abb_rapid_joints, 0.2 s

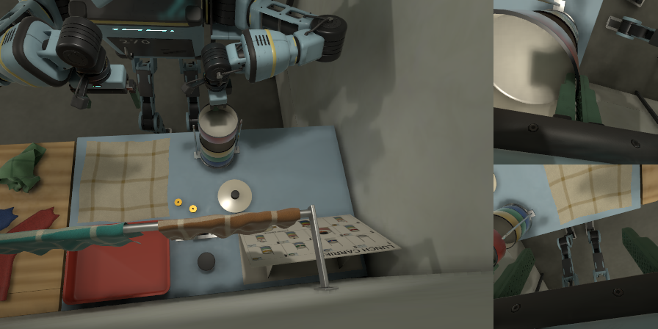R joints 131 17 -67 96 -72 115 -95, 429 -55 398, 0 0 -100, 0 -100 0, 110. L joints 142 54 -100 136 108 -87 -2, 343 205 246, -1 0 -100, -99 -12 1, 4. Torso joints 403. Base. Camera 872 187 1106, -35 11 -93, 6 99 10
T_ROB_R: MoveAbsJ [131.1,17.5,-66.6,95.7,-72.1,115.2,-94.9], vmax, fine, tool0;
T_ROB_R: g_MoveTo 110.0;
T_ROB_L: MoveAbsJ [141.7,54.0,-99.9,136.4,107.8,-86.7,-2.3], vmax, fine, tool0;
T_ROB_L: g_MoveTo 3.9;
Set_torso [403.4];
Set_base [0.0,0.0,0.0];

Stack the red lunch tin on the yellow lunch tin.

T_ROB_R: MoveAbsJ [130.8,17.5,-66.7,95.8,-72.2,115.0,-95.0], vmax, fine, tool0;
T_ROB_L: MoveAbsJ [137.8,54.1,-102.8,138.0,101.6,-83.8,-1.0], vmax, fine, tool0;
T_ROB_L: g_MoveTo 0.5;
Set_torso [405.1];
